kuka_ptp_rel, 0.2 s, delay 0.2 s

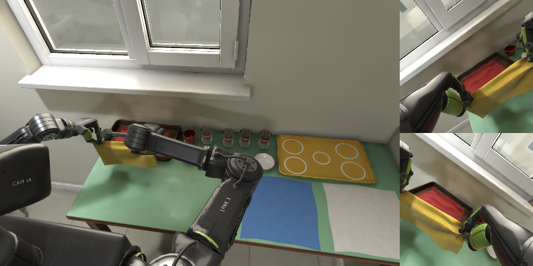R joints 77 21 -77 108 -141 87 -100, 504 15 162, 9 12 -99, 99 6 10, 0, tips 13 41 121, 25 45 124, 6 56 122, -10 43 56, -22 42 51. L joints 54 55 -48 120 48 -77 53, 503 212 164, 9 -13 -99, -99 4 -10, 0, tips 14 -37 124, 23 -43 123, 7 -49 126, -10 -43 56, -22 -42 50. Torso joints 379. Base. Camera -33 -301 819, 68 16 -71, 18 -98 -5

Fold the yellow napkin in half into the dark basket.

R: PTP_REL {A1 -0.45, A2 -1.08, A3 -0.67, A4 -2.34, A5 -0.78, A6 -1.47, A7 -0.33}
L: PTP_REL {A1 -0.71, A2 0.02, A3 -0.14, A4 -2.01, A5 -0.15, A6 1.88, A7 -1.45}
